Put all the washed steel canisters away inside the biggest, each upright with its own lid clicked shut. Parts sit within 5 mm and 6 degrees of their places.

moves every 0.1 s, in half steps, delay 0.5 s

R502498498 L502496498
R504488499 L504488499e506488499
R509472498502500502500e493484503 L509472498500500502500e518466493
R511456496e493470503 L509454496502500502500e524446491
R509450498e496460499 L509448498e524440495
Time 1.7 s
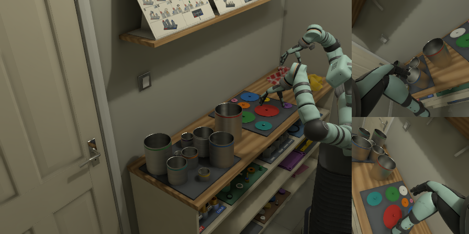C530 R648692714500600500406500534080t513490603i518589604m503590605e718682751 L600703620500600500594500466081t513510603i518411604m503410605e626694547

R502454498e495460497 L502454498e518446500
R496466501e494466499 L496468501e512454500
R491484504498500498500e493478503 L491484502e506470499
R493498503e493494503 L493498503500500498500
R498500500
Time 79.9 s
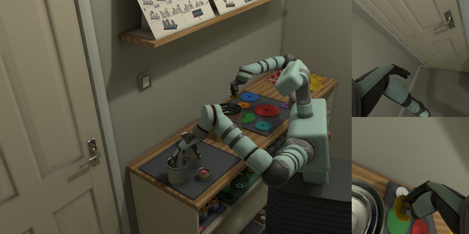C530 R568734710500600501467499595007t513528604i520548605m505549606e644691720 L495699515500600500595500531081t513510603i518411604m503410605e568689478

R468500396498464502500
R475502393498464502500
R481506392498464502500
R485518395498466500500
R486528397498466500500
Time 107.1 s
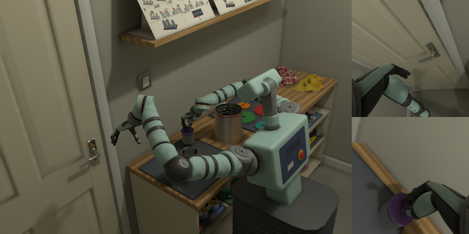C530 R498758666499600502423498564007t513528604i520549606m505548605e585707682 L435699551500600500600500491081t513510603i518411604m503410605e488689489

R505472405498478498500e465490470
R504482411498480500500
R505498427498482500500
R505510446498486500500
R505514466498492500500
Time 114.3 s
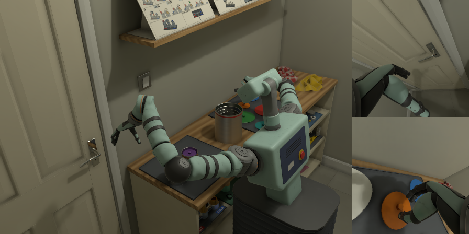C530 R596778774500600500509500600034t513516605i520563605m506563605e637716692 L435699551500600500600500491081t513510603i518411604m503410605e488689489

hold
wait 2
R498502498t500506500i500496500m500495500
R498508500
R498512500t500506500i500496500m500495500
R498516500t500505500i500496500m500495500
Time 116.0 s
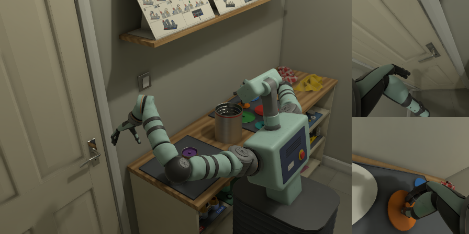C530 R594783774500600500509500600013t513526605i520554605m506552606e635719692 L435699551500600500600500491081t513510603i518411604m503410605e488689489

Rt501505499i499498499m500498500
Rt501512497i499497498m499496499
R503488496
R501476496t501510497
R499458494i499495499m500494498
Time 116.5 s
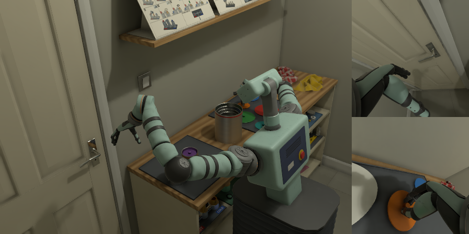C530 R594783774500600500509500600011t513526604i520548606m506552605e635719692 L435699551500600500600500491081t513510603i518411604m503410605e488689489

R496442489
R487428475500496500500
R476422458500494500500
R463428439500492500500t500511497i499496498m500494497
R454436425498488500500t501512496i499495498m500493497
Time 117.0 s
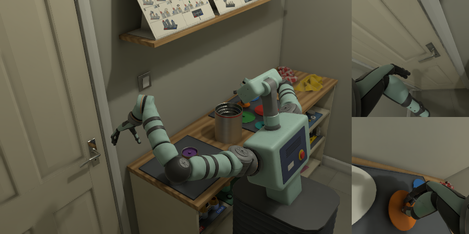C530 R594780774500600500509500600008t513529604i520547605m505552605e636718692 L435699551500600500600500491081t513510603i518411604m503410605e488689489

R451440421498488500500t501514495
R451442421498486502500
R449444418498486502500i498494498m499492497
R451444419498486500500
R451444419498484500500
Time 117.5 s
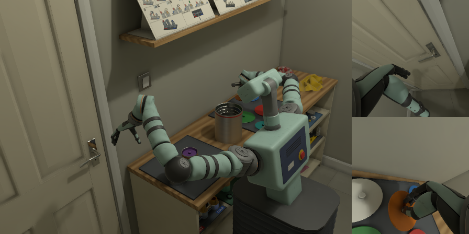C530 R589763765500600501505499600007t513528604i520546605m505551605e642708690 L435699551500600500600500491081t513510603i518411604m503410605e488689489

R449444418498482500500
R449444418500482500500
R449448418500482500500
R446458414498480500500
R443468411498478500500e469482504
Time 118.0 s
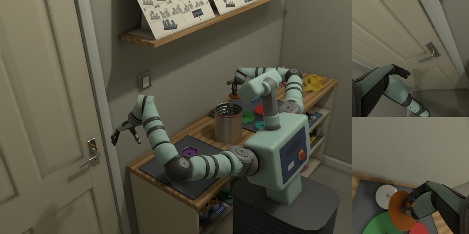C530 R574747741500600500490500600006t513529604i520546605m505551605e646700687 L435699551500600500600500491081t513510603i518411604m503410605e488689489

R443482409498478502500
R443492407498476502500t500513496m500491496
R443498409498474500500
R443498409498474500500
R443498407498474500500
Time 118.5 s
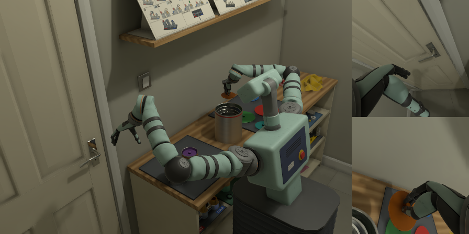C530 R559734718500600501473499596006t513529604i520546605m505551605e642696687 L435699551500600500600500491081t513510603i518411604m503410605e488689489

R445498407500472500500
R445500409500472502500
R445502409498472502500
R445508409498472500500
R447514412500472500500
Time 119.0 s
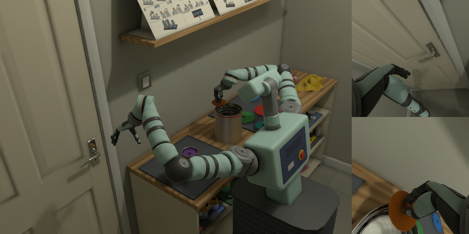C530 R543733693500600500451500587007t512529604i520546605m505551605e630693689 L435699551500600500600500491081t513510603i518411604m503410605e488689489

R447522412500474502500
R448528414498474502500
R448530416498474502500
R448532416500474502500
R450534416500476502500
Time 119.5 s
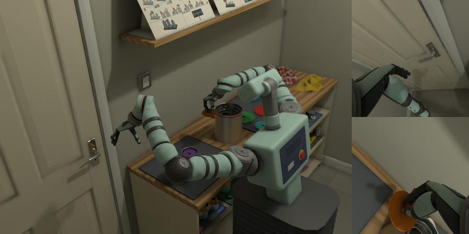C530 R529735670501600500432500573007t512529604i520546605m505551605e612692688 L435699551500600500600500491081t513510603i518411604m503410605e488689489

R450534416498478502500
R451536419498478502500
R456536426500480502500e436538463
R466538444500484502500
R477538463500490502500
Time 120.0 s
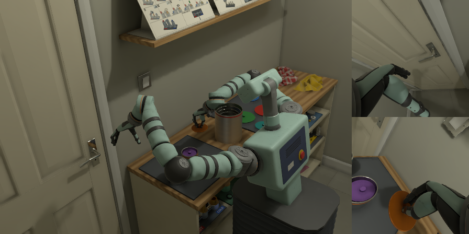C530 R512744644501600501415500552007t512529604i520546605m505551605e590695682 L435699551500600500600500491081t513510603i518411604m503410605e488689489

R488530479500494502500
R496518489
R499506496
hold
hold
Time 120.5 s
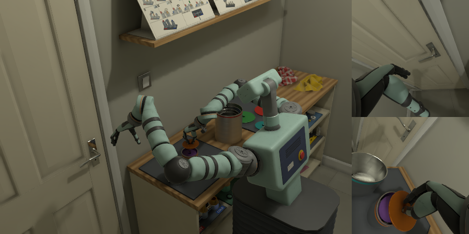C530 R500755624501600500407501536007t512529604i520546605m505551605e572703672 L435699551500600500600500491081t513510603i518411604m503410605e488689489

R504498501
hold
Rt499513495i499496498m500491495
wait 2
R504496501
R505496503
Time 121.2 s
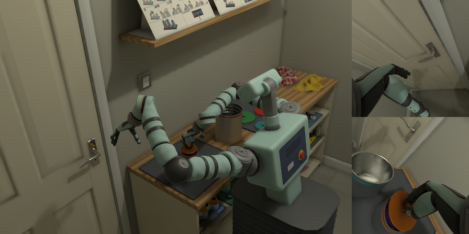C530 R498759622500600500406500535007t512529604i520546605m505551605e569706670 L435699551500600500600500491081t513510603i518411604m503410605e488689489

hold
R504498501t502513496
hold
hold
R503502496502500502500
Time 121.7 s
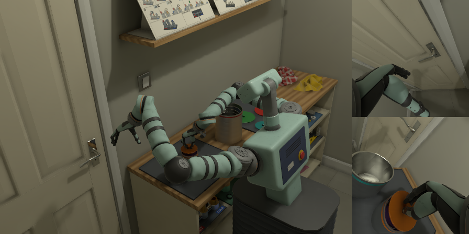C530 R498759622500600500406500535007t511529604i519545605m505551605e570706670 L435699551500600500600500491081t513510603i518411604m503410605e488689489

R505508495
R505512497502500502500
R505514497502500502500
R505516497
R502514498
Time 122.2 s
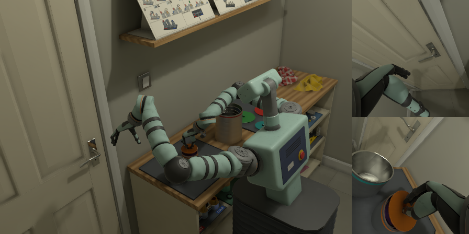C530 R499759622500600500406500535007t511528604i519545605m505551605e570706671 L435699551500600500600500491081t513510603i518411604m503410605e488689489

R504514501
R502518500
R502518500t503514495i499494498m500492497
hold
R502518502
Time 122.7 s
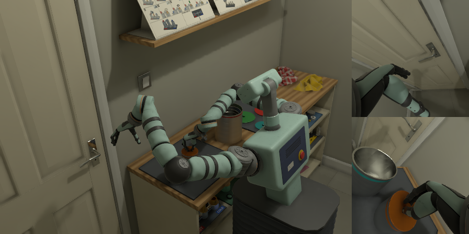C530 R499762621499600502406498535007t511529604i519545605m505551605e569708670 L435699551500600500600500491081t513510603i518411604m503410605e488689489

hold
R502516502
R502512502
R502504502
R502486500
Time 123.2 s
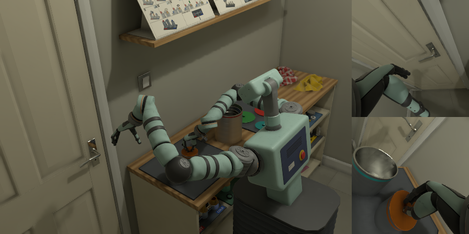C530 R499763621498600501406498534006t511530603i520545605m505552605e569709670 L435699551500600500600500491081t513510603i518411604m503410605e488689489

R502468500
R502442498
R505424497
R502410492502498500500
R497402487
R491404482500496500500
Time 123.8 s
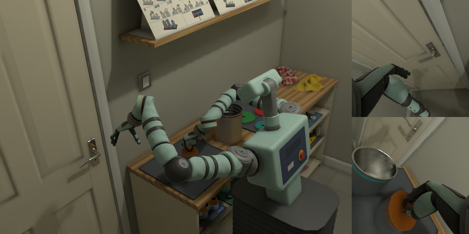C530 R499762621499600501406499535006t512530604i520545605m506552605e569708670 L434699551500600500600500491081t513510603i518411604m503410605e488689489

R486410477498494500500
R477434461498492500500
R468460445498490500500
R459482430500486500500
R454496425500486500500e452518437
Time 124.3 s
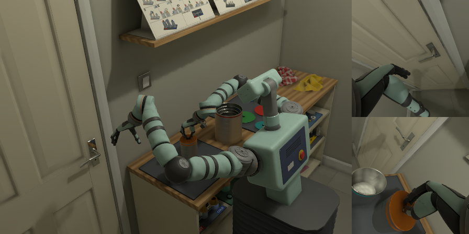C530 R498740619499600502406498533006t512530604i520545605m506552605e570695668 L435699551500600500600500491081t513510603i518411604m503410605e488689489

R460506435498488500500e458526447
R472514449498490502500e470522459
R486514471
R495512485500498502500t501513496
hold
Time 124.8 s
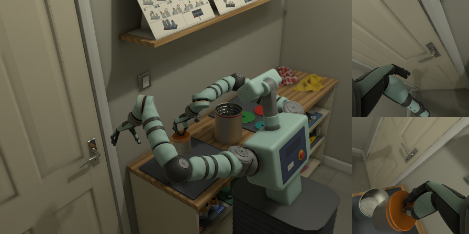C530 R489728605500600501403500524006t512530604i520545605m506552605e564687656 L435699551500600500600500491081t513510603i518411604m503410605e488689489

R502500498
hold
hold
hold
hold
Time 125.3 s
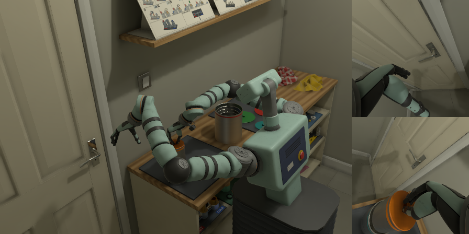C530 R482732594500600500402500518006t512530604i520545605m506552605e557692646 L435699551500600500600500491081t513510603i518411604m503410605e488689489

R506498499502500502500
R507502497505500503500
R507506495507500504500
R507512493509500506500
R507520497
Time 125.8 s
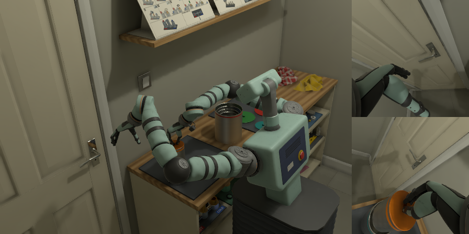C530 R482733594500600500402500518006t511530604i520545605m506552605e557692645 L435699551500600500600500491081t513510603i518411604m503410605e488689489

R504528499
R504542501
R504554501
R504564501
R504570499
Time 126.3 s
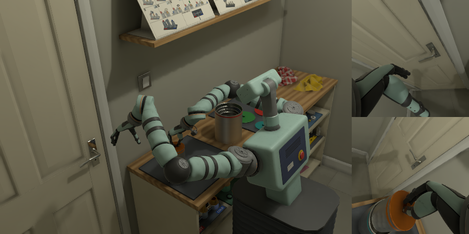C530 R483735594497600505402496518006t511530604i520545605m506552605e556692645 L435699551500600500600500491081t513510603i518411604m503410605e488689489

R504560499e493528496
R504546499e495518495
R504528499
R504516501
hold
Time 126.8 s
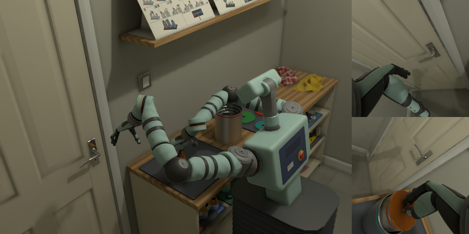C530 R483749594496600506402495518006t511530604i520545605m506552605e555699646 L435699551500600500600500491081t513510603i518411604m503410605e488689489

hold
R502500500
hold
Rt502510497i499497499m499492497
Rt501503499i500499499m500497499
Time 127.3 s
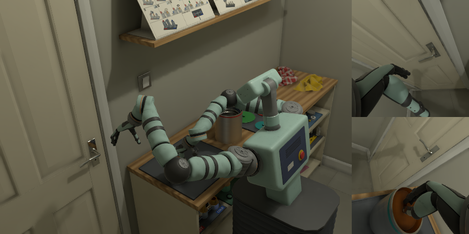C530 R483762593496600506402495518006t511530604i520545605m506552605e553704645 L435699551500600500600500491081t513510603i518411604m503410605e488689489

R502498502t500499500i500501500m500501500
R504490503t500498500i500501500
R504478501t500498500i500502500m500502500
R505458503t500498500i500502500m500502500
R514444509500502500500t500495500i500508500m500506500
R532442521500506500500t501489500i500514500m500510499
R547448538500510500500i500514500m500508499
R565460554498516500500m500504500e538470553
R577474565498520498500e547474561
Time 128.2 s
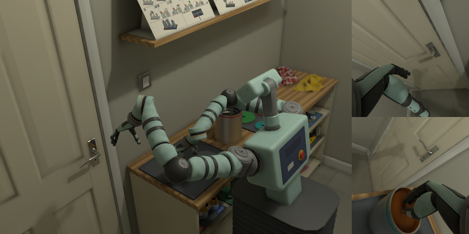C530 R483761594497600506402495518010t511528604i520546605m506554606e554703645 L435699551500600500600500491081t513510603i518411604m503410605e488689489

R582482570500522498500t501498500e552474557
R584484570500524498500e556476554
R586486569499526496500e559478551
R584486570499526496500e563482550
R576486577500528498500
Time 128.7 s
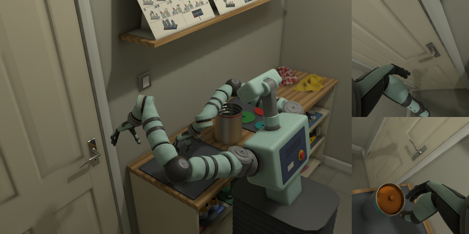C530 R493747602496600505403495525032t512518604i520561605m506563605e561693654 L435699551500600500600500491081t513510603i518411604m503410605e488689489

R571484584500532498500
R558484587498536498500
R544484593498538498500
R538484595500538498500
R538486595500538498500
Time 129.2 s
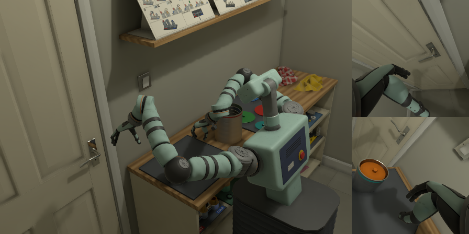C530 R515743621498600505411496546034t513516604i520563605m506563606e578686670 L435699551500600500600500491081t513510603i518411604m503410605e488689489

R544486597500538498500
R550486596500536498500
R555488593500536500500
R559490590500538500500
R564492587500538500500
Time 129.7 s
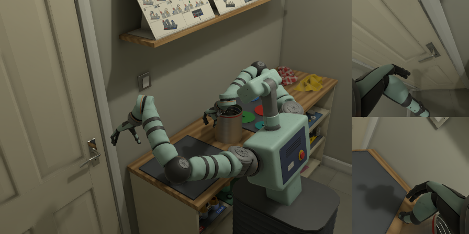C530 R529739646500600504431497572034t513516604i520563605m506563606e597683680 L435699551500600500600500491081t513510603i518411604m503410605e488689489

R569492583500538500500
R575494581500538500500
R581494576500538500500
R584496570500538498500
R589498565500538498500
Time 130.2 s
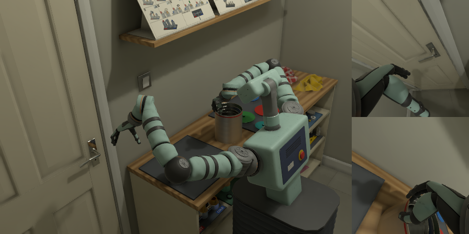C530 R542736671501600502460498592034t513516604i520563605m506563606e617682685 L435699551500600500600500491081t513510603i518411604m503410605e488689489

R590506559500536500500
R591518553502536500500
R588538547502534498500
R584556538500532498500
R580566530500530500500
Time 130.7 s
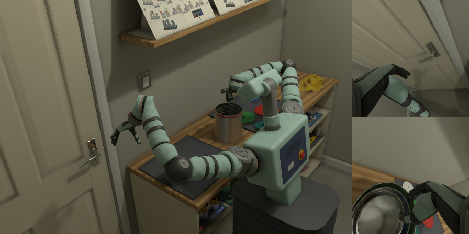C530 R562735693501600501494499600034t513516604i520563605m506563606e637685684 L435699551500600500600500491081t513510603i518411604m503410605e488689489

R577570522500528500500
R577572512500526500500
R575572501500526500500
R569572490500524500500
R560570484500520500500
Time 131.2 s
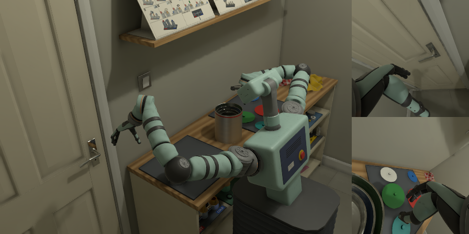C530 R586744707501600500527499596034t513516604i520563605m506563606e654691681 L435699551500600500600500491081t513510603i518411604m503410605e488689489

R544564484500514500500
R529552488500510500500
R518536491500506500500
R509520496
R505508497
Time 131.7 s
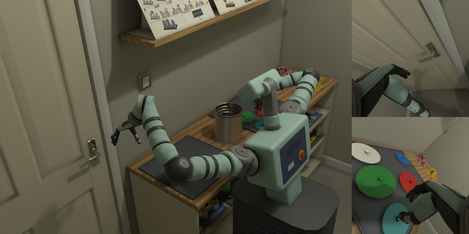C530 R607765709500600500550500587034t513516604i520563605m506563606e665697677 L435699551500600500600500491081t513510603i518411604m503410605e488689489

hold
hold
hold
hold
hold
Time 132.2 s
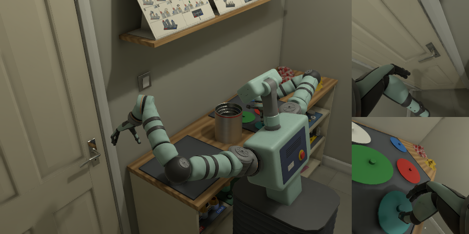C530 R614777707500600500557500582034t513516604i520563605m506563606e665698677 L435699551500600500600500491081t513510603i518411604m503410605e488689489

R498496500
hold
R500498498500502500500
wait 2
R502502498t500502501i500498501m500497500
R502508498t500504501i500496501m500494500
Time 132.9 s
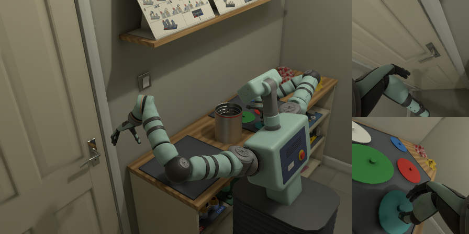C530 R614778707500600500557500582034t513516604i520563605m506563606e665698677 L435699551500600500600500491081t513510603i518411604m503410605e488689489

R502514500i500496500
R500518500t500505500i500494500m500494500
R500516498t500506500i500494500m500494500
R502510498t500506500i500495500m500494500
Rt500505500i500494500m500494500
